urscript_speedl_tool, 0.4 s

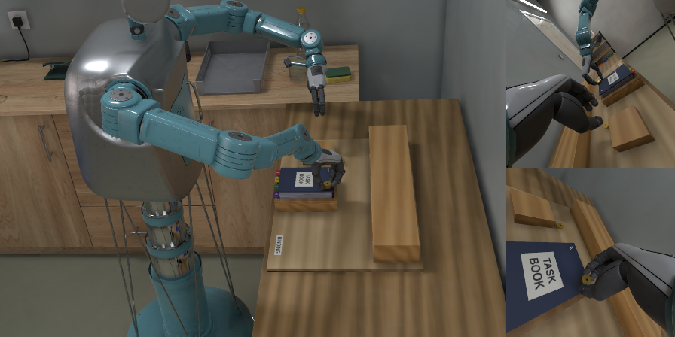R 88 1205 1593, 0 100 -1, 88 1 48, 18, tips 15 29 124, 24 63 126, 6 61 126. L 86 1136 1871, 3 94 -34, -9 34 94, 21, tips 15 -29 124, 24 -65 126, 6 -65 125. Base. Camera 2138, -6 58 81, 99 10 0

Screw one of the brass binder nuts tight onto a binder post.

speedl(in_tool([0.000, 0.002, 0.001, 0.00, -0.01, 1.24]), a=5) # right
rq_move(255) # right
set_thumb([0.002, 0.028, -0.011]) # right
set_index([-0.001, -0.015, -0.006]) # right
set_middle([-0.002, -0.015, -0.009]) # right
speedl(in_tool([0.000, 0.000, 0.000, 0.00, 0.00, 0.00]), a=5) # left
rq_move(198) # left
set_thumb([0.000, 0.000, 0.000]) # left
set_index([0.000, 0.000, 0.000]) # left
set_middle([0.000, 0.000, 0.000]) # left
set_base([0.000, 0.000, 0.000])
